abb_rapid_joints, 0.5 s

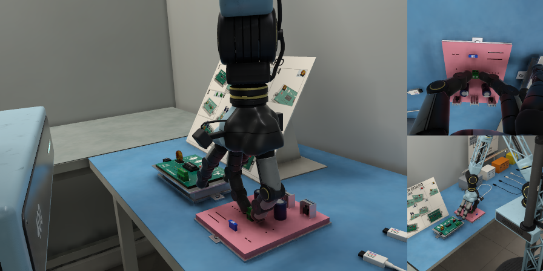R joints -3 33 22 135 -40 18 -38, 467 173 821, -1 0 -100, -14 99 1, 12, tips 0 -18 176, 30 120 160, 0 17 178, -30 117 163. Torso joints 489. Camera 210 -304 1098, 34 90 -27, 93 -37 -7
MoveAbsJ [-3.3,32.8,21.9,135.5,-39.6,17.9,-37.6], vmax, fine, tool0;
g_MoveTo 12.0;
Set_thumb [0.0,-18.2,176.0];
Set_index [30.3,120.2,160.4];
Set_middle [0.0,17.1,177.7];
Set_ring [-30.3,117.1,163.5];
Set_torso [489.0];

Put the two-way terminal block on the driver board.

MoveAbsJ [2.1,28.1,29.2,135.5,-33.9,23.6,-42.1], vmax, fine, tool0;
g_MoveTo 0.0;
Set_thumb [0.0,-14.3,174.3];
Set_index [30.3,111.6,166.9];
Set_middle [0.0,11.5,176.2];
Set_ring [-30.3,117.0,163.3];
